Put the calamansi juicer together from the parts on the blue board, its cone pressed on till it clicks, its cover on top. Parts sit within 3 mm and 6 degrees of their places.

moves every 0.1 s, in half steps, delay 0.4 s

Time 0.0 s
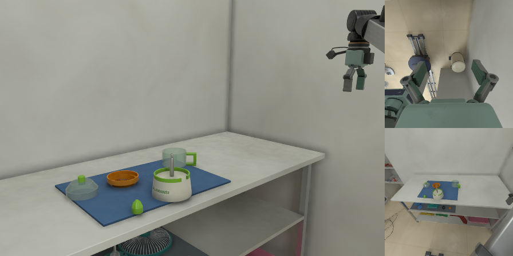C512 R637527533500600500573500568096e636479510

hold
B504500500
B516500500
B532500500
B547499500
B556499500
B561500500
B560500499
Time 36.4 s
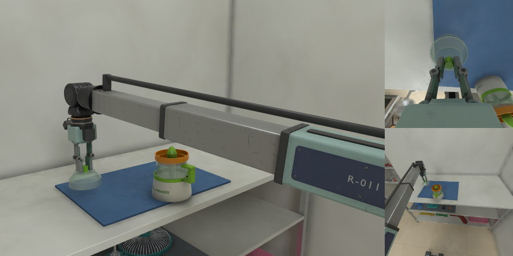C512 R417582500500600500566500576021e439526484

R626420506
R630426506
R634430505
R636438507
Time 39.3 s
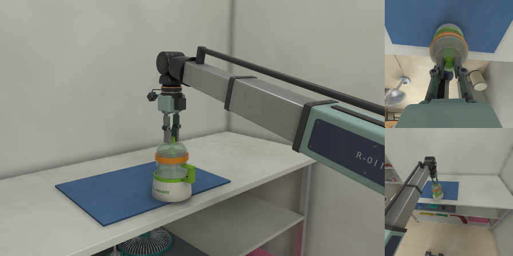C512 R483563503500600500566500576021e499512484

hold
hold
hold
hold
hold
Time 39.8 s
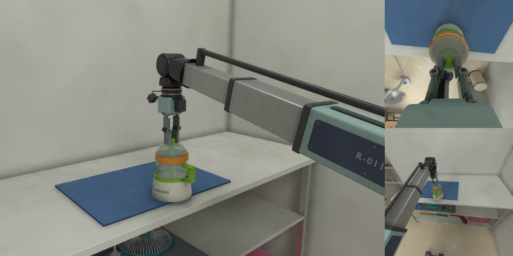C512 R483564503500600500566500576021e499512484

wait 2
R500494500
R502484500500500500509
R503462496
R510442487500500500540
R526430466500500500540
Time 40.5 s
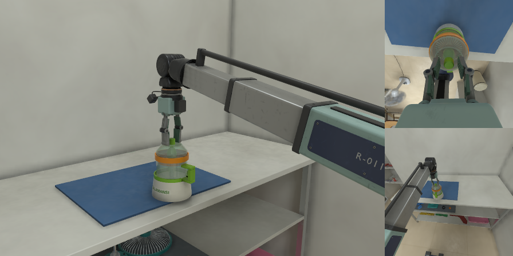C512 R483564503500600500566500576040e499512484

R543426444500500500528
R554432431
R556442430
R543456446
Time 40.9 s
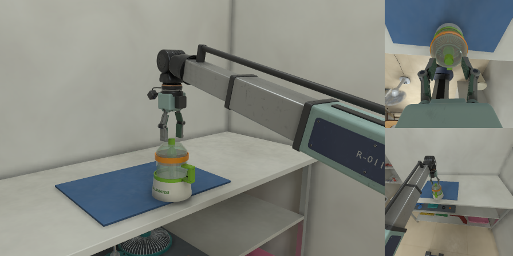C512 R484558502500600500566500576081e500506482

R528470466
R514484482
hold
hold
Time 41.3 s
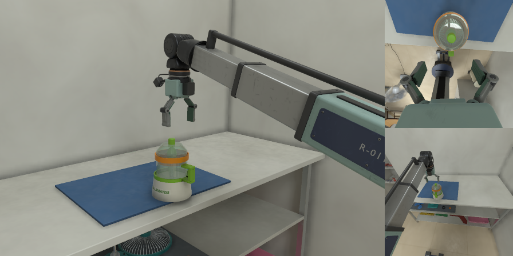C512 R492548492500600500566500576096e507498472

hold
hold
hold
hold
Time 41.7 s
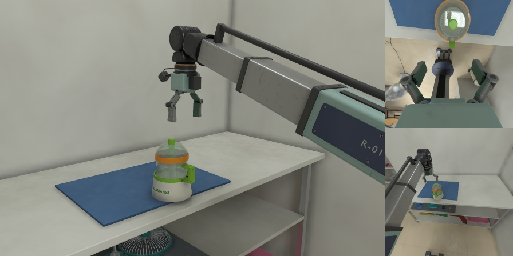C512 R494545489500600500566500576096e509497470

hold
hold
hold
hold
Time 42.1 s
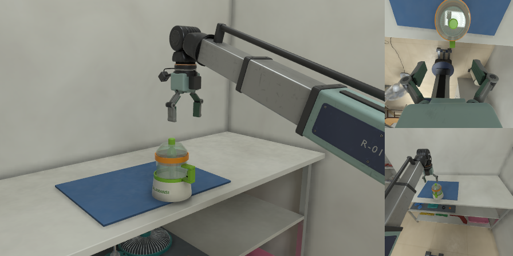C512 R494545489500600500566500576096e509497470

hold
hold
hold
hold
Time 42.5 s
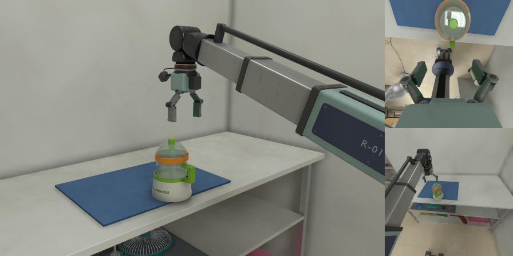C512 R494545489500600500566500576096e509497470

done
